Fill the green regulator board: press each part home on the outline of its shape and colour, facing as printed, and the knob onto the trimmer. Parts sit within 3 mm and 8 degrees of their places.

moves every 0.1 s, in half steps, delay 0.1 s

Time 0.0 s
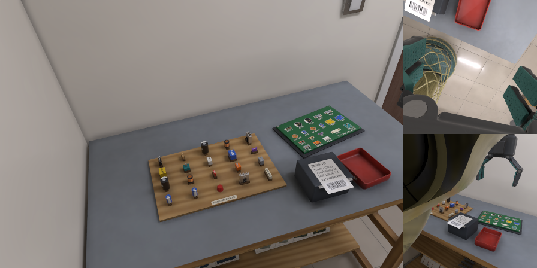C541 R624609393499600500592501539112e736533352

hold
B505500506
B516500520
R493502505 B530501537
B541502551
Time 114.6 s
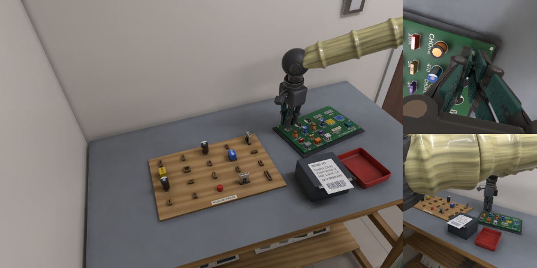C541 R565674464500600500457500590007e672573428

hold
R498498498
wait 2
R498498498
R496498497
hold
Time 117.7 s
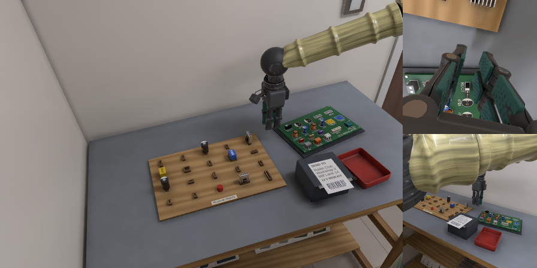C541 R541667453500600500492500600021e651566433

R377500445500556500500e382484513
R379498447502554502506e383486507
R377498447502556502500e380486500
R379500445500554502500e381488494
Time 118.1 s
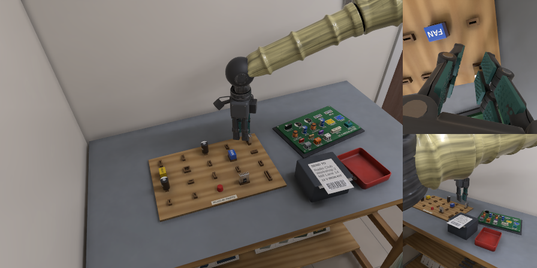C541 R515667441500600500534500594027e625563434

R377500445500554502500e376494490
R377498447502556500506e379496484
R377500447502556500500e380500478
R377500447502554502500e381496470
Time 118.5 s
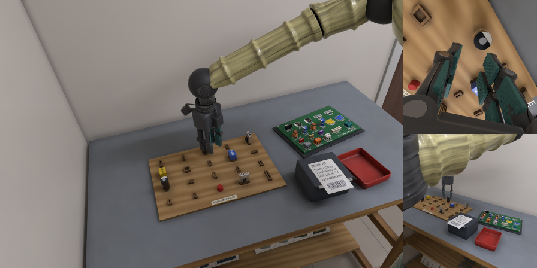C541 R488667429501600500569499572033e598562430

R381500448500554502500e384498465
R385502450500552502500e389504461
R400506457502546502500e407510464
R417510464502538502503e422512467
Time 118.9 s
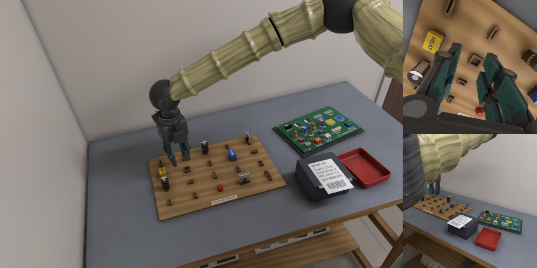C541 R463668418501600500591499541033e573563422

R443512476502526502500e445514477
R466514486502516502500e468512487
R483514495500508502500e483508493
R494514497e492510499
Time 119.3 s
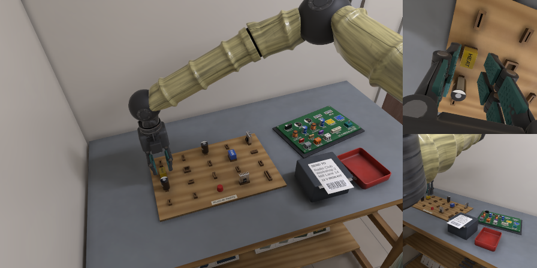C541 R454671414500600500596500527036e564566418

R500508500
hold
hold
R500500500
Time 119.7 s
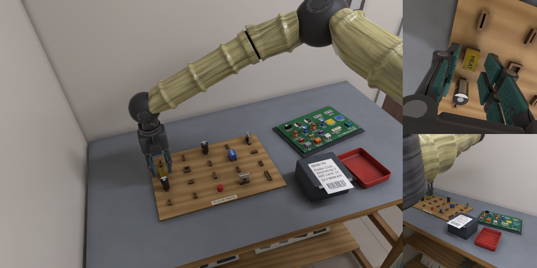C541 R454672414500600500596500528036e564566418

hold
hold
R502500500
R502502500
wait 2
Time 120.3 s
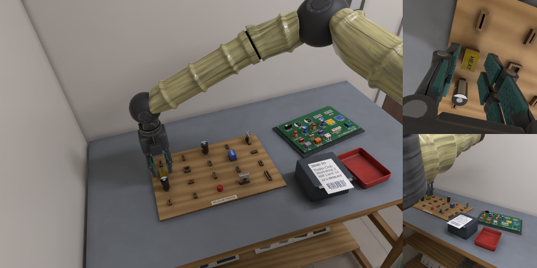C541 R454672414500600500596500528036e564567418

hold
R500508500500502500500
R502518500
R502520500
R500514500500500500474
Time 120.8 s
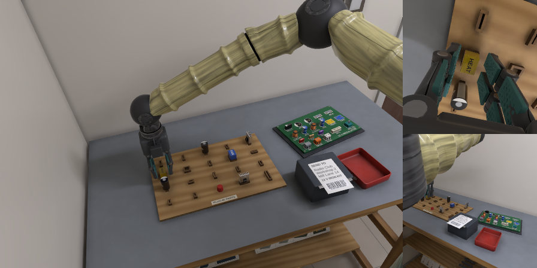C541 R455676415500600500596500527036e564568418

hold
hold
R500500500
R500498500
R500486500
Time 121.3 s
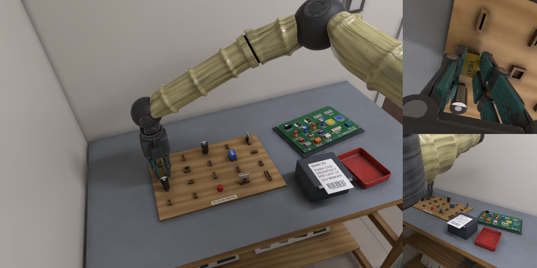C541 R455676414500600500596500527020e563568418

R504470501
R523450508500492500500e531470509
R548438516500484500500e558462520
R582448530500472500500e584468532
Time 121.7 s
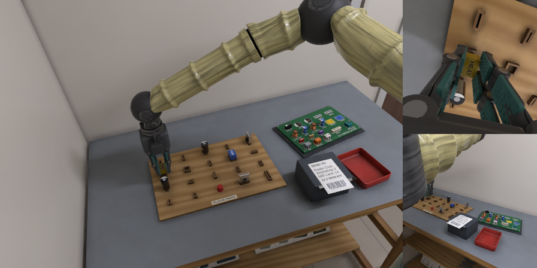C541 R458668416500600500595500531020e570562420

R609472538500464498500e607476538
R623490543498460498500e619488540
R627496543498458498500e622494536
R626498545498458498500e623498531
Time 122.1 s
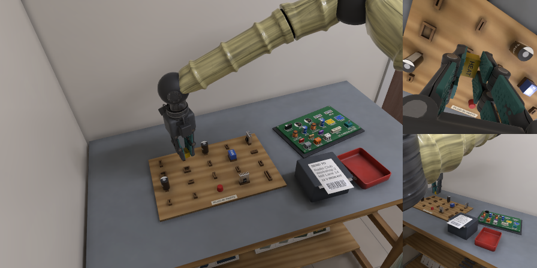C541 R481663424500600500584500555020e596558428

R625500543498458498500e622504524
R625502543498458498500e621506518
R626502545500458498500e624504510
R628500546500458498500e627508505
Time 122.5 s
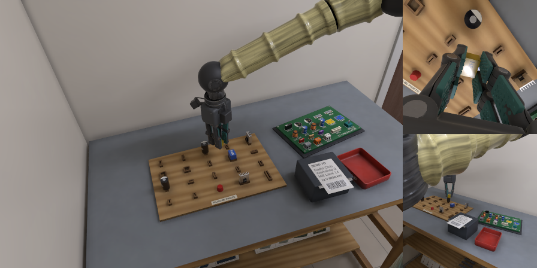C541 R508663434500600500562500578020e623559433

R627500543498458498500e628512499
R625500543498458498500e623516494
R624502545500458498500e622518488
R625502543500458498500e619520481
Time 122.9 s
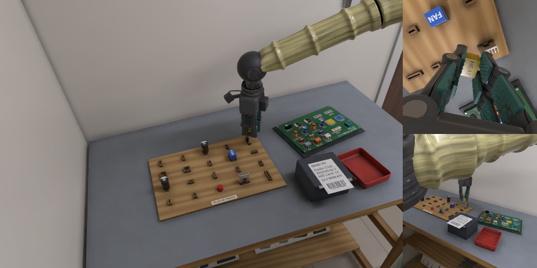C541 R535662444499600500535500594020e650562432

R627500543498458498500e620524475
R624498545500460498500e614528470
R625500543500460498500e613528464
R625500543500458498500e610532460
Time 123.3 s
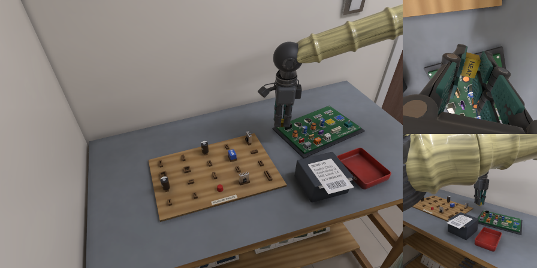C541 R563663454499600500504500600020e677568425

R623500543498458498500e600532458
R623506543500460498500e595538455
R617512542500462498500
R600524535500466498500
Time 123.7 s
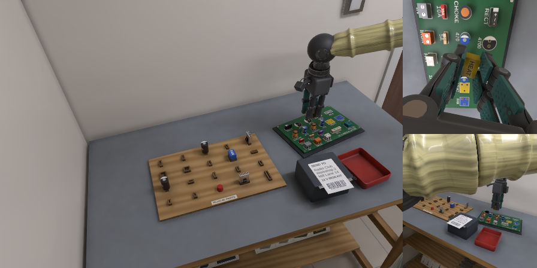C541 R589663464499600500473500596020e698576415

R575532527500474498500
R548536518500484498500
R523532508500492498500
R508524501
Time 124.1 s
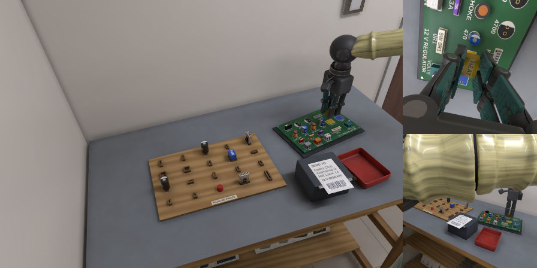C541 R604671470500600499458500591020e704580412

R500516500
hold
hold
hold
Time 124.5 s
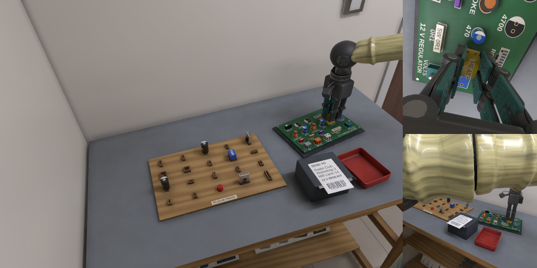C541 R604674470500600500457500590020e704580412

hold
hold
R498498498
R498498498
R498498498
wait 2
R498502498
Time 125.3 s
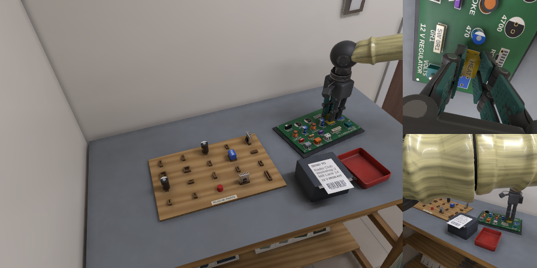C541 R604674470500600500457500590020e704580412

R498506498500498500500
R498510500
R498514500
R500520498
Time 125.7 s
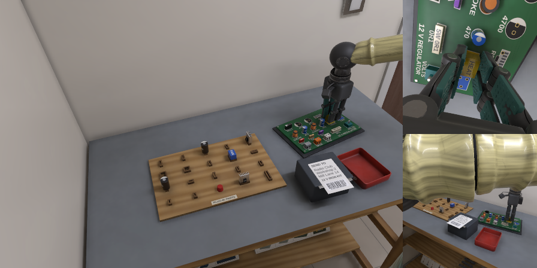C541 R604675470500600500456500590020e703580413

R500524498
R500522498
hold
hold
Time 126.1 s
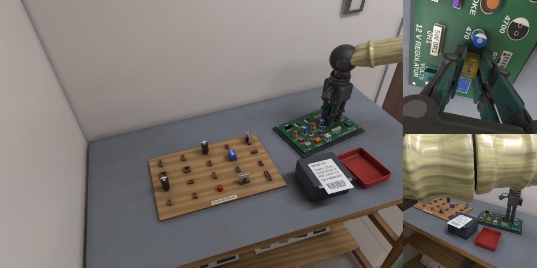C541 R604677470500600500456500590020e703581413

R498506498500500500504
R498500498500500500510
R498498498498500500508
R498494500
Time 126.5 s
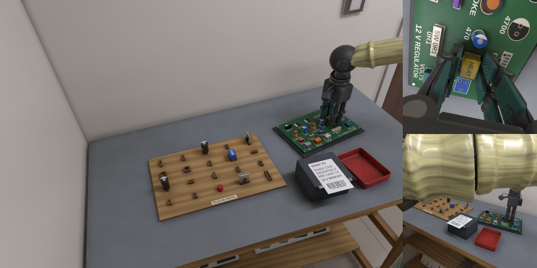C541 R604677470500600500456500590028e703581413

R498482500e502504498
R496472497500502500500
R479464490500512500500
R454458482502524500500
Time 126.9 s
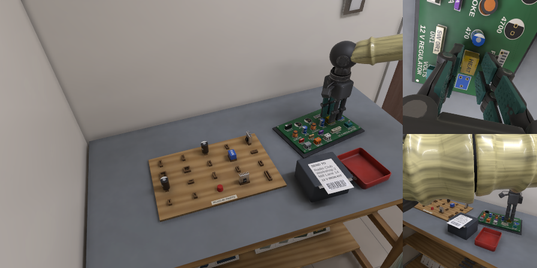C541 R602672469500600500460500592028e703580413

R420468466500540498500
R394480456500556500503e433466539
R379490449500562500500e417468545
R379498447500564500500e405466545
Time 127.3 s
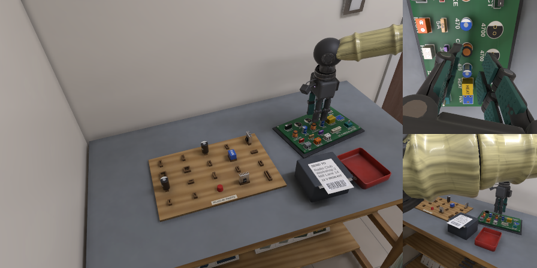C541 R582667460500600500497500600031e689573420

R380500452502564500500e400468542
R382500452500564502500e398472538
R386502453500564502500e395474533
R382500452500564502503e388476530
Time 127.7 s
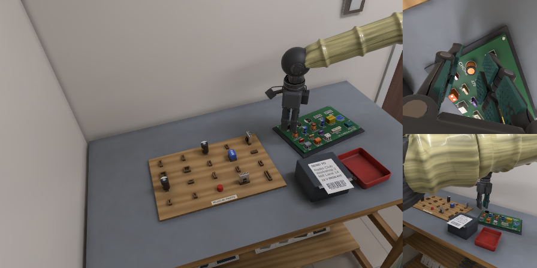C541 R557667450501600500544500590031e666566429

R381498450500564502500e389478524
R381498450502564502504e383480519
R382500452502562502500e386480514
R390504455500560502500e389484508
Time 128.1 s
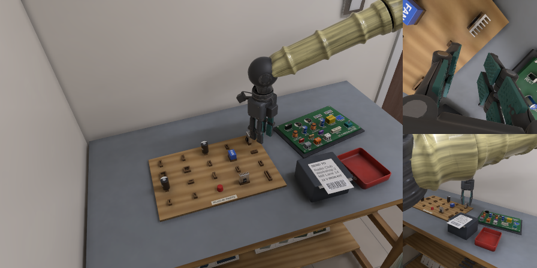C541 R531667439500600500580500560036e640561433

R405506462500552502500e402492504
R424508469500540502500e423498501
R449512479502528502500e445500499
R468516487500518500500e464506500
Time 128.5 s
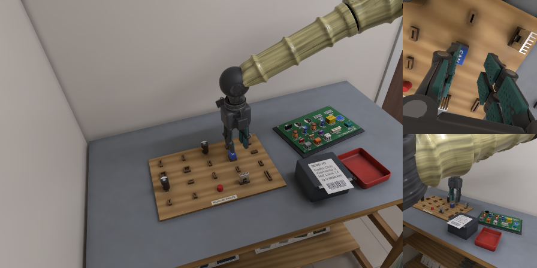C541 R514669431500600500595500531036e622560433

R485516493500510500500
R494514497
hold
hold
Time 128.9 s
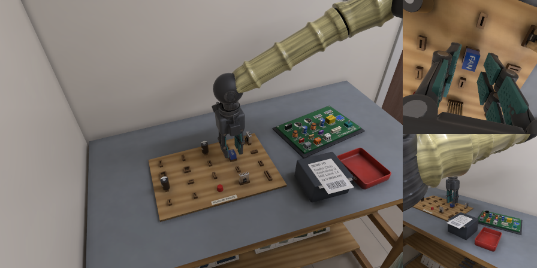C541 R512672431501600500596499527036e619561433

R500500500
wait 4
R502500500
hold
hold
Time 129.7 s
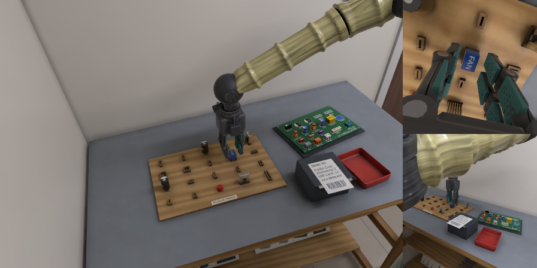C541 R512672431500600500596500527036e619561433

hold
R500510498
R500520498500502500500
R500520500
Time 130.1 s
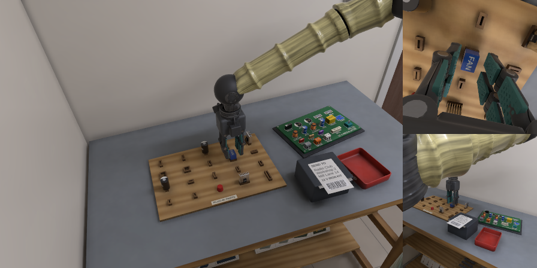C541 R512674431500600500596500527036e619562433

R500514500500500500475
R500508500
hold
hold
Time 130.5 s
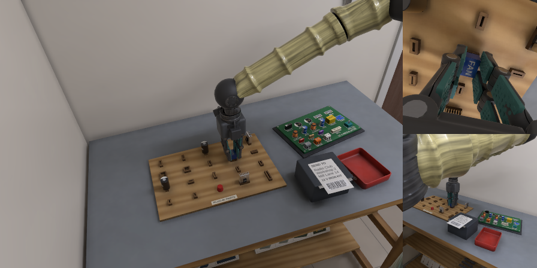C541 R512676431500600500596500527020e618562433

R498498498
R498486498e508500501
R502470500500498500500
R519450507500490500500
R542438517500480500500
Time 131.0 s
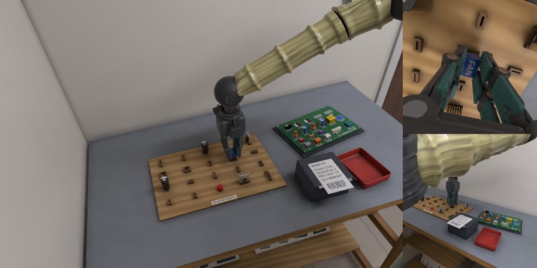C541 R513672431500600500596500528020e622560433

R574450531500464500500e594488495
R602470543498452500500e618506495
R617486550498444500500e625518492
R620496548498442498500e620520487
